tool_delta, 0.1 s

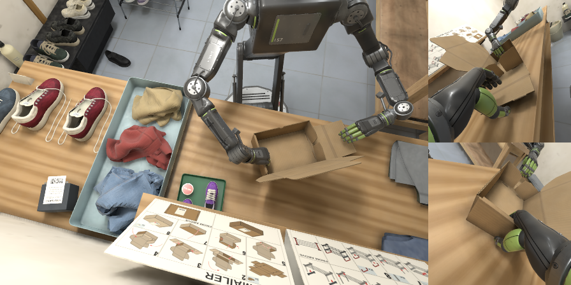R 182 1061 310, 2 100 -1, 97 -2 23, 4, tips 15 42 123, 21 61 125, 4 61 124, -12 62 121, -27 62 109. L 598 1033 419, -41 90 -15, 84 44 31, 60, tips 15 -9 124, 21 -84 126, 4 -84 125, -12 -85 122, -28 -86 109. Base. Camera 1078, -1 94 34, 100 1 0

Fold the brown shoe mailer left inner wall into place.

R502499506501500500496t504525488i499487495m500494497r500498499l499499500 L496490514505500501501t500500500i500500500m500500500r500500500l500500500 B500500500
